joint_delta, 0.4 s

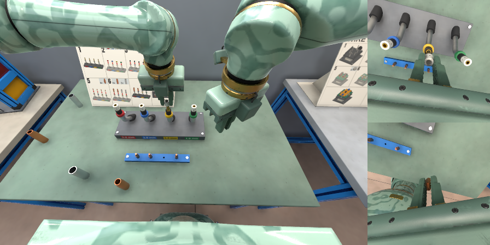R joints 128 31 -101 127 -98 95 -147, 355 -92 234, 1 -1 -100, 51 -86 1, 10. L joints 115 24 -99 107 125 -99 113, 469 64 202, 14 0 -99, 0 -100 0, 17. Torso joints 281. Base. Camera 163 2 507, 59 1 -81, 2 -100 0

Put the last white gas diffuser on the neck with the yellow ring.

R500500499498500500499490 L488503492520448517515483
